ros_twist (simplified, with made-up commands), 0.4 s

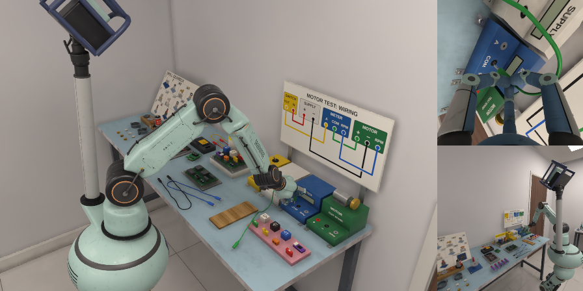R 616 -149 100, 73 9 -68, 68 7 73, 1, tips 0 -8 131, 9 3 134, -9 3 134. Base. Camera -311 -998 998, 48 73 -48, 83 -56 -2

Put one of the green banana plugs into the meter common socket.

twist: {linear: {x: 0.017, y: -0.006, z: -0.018}, angular: {x: 0.00, y: -0.05, z: 0.00}}
gripper: {position: 0.000}
thumb: {thumb_x: 0.000, thumb_y: 0.000, thumb_z: 0.000}
index: {index_x: 0.000, index_y: 0.000, index_z: 0.000}
middle: {middle_x: 0.000, middle_y: 0.000, middle_z: 0.000}
cmd_vel: {linear: {x: 0.000, y: 0.000}, angular: {z: 0.000}}
